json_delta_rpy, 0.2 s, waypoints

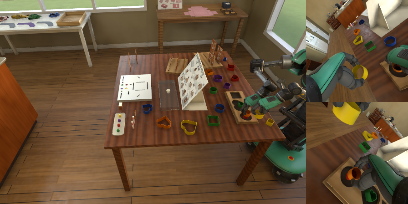R 601 -99 65, 1 1 -100, 99 -15 1, 36, tips 15 22 124, 24 73 125, 6 73 125, -11 42 56, -22 42 51. L 670 16 199, 0 -1 -100, -91 41 0, 46, tips 16 -16 124, 24 -77 126, 6 -77 125, -10 -43 56, -22 -42 51. Base. Camera 1552 505 1033, -27 -68 -68, -92 39 -3

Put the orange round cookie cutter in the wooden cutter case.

{"right": {"position": {"x": 0.3, "y": 0.0, "z": -10.5}, "grip": 0.22, "thumb": {"thumb_x": 0.4, "thumb_y": 10.5, "thumb_z": -2.0}, "index": {"index_x": -0.4, "index_y": -5.8, "index_z": -0.9}, "middle": {"middle_x": -0.1, "middle_y": -6.1, "middle_z": -2.1}, "ring": {"ring_x": -0.2, "ring_y": 0.2, "ring_z": -0.1}, "little": {"little_x": 0.6, "little_y": 0.2, "little_z": 0.6}}, "left": {"position": {"x": -0.1, "y": -0.1, "z": 0.0}, "grip": 0.32, "thumb": {"thumb_x": 0.9, "thumb_y": -11.3, "thumb_z": -1.3}, "index": {"index_x": -0.2, "index_y": 5.9, "index_z": -1.4}, "middle": {"middle_x": -0.2, "middle_y": 5.5, "middle_z": -1.0}, "ring": {"ring_x": -0.3, "ring_y": 0.5, "ring_z": -0.2}, "little": {"little_x": 0.3, "little_y": 0.0, "little_z": -0.1}}}
